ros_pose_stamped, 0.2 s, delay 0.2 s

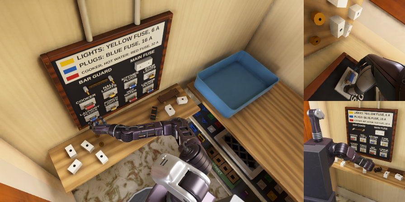R 580 -90 954, 95 -26 -18, 26 96 -2, 32, tips 13 8 104, 12 68 105, 5 37 54, -9 36 47, -18 35 43. Base. Camera 95 136 1906, 31 -46 -83, -76 -65 8
pose: {position: {x: 0.5797, y: -0.0903, z: 0.9538}, orientation: {x: 0.094, y: 0.762, z: -0.094, w: 0.634}}
gripper: {position: 0.0321}
thumb: {thumb_x: 0.0128, thumb_y: 0.0079, thumb_z: 0.1044}
index: {index_x: 0.0121, index_y: 0.0683, index_z: 0.1052}
middle: {middle_x: 0.0053, middle_y: 0.0369, middle_z: 0.0539}
ring: {ring_x: -0.0088, ring_y: 0.0356, ring_z: 0.0473}
little: {little_x: -0.0184, little_y: 0.0349, little_z: 0.0431}
base: {forward: 0.0000, left: 0.0000, turn_left: 0.000}

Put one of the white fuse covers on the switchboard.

pose: {position: {x: 0.5413, y: -0.0968, z: 0.9474}, orientation: {x: 0.152, y: 0.793, z: -0.082, w: 0.584}}
gripper: {position: 0.0351}
thumb: {thumb_x: 0.0126, thumb_y: 0.0064, thumb_z: 0.1043}
index: {index_x: 0.0126, index_y: 0.0723, index_z: 0.1052}
middle: {middle_x: 0.0053, middle_y: 0.0363, middle_z: 0.0615}
ring: {ring_x: -0.0087, ring_y: 0.0342, ring_z: 0.0546}
little: {little_x: -0.0182, little_y: 0.0336, little_z: 0.0479}
base: {forward: -0.0002, left: 0.0001, turn_left: 0.000}
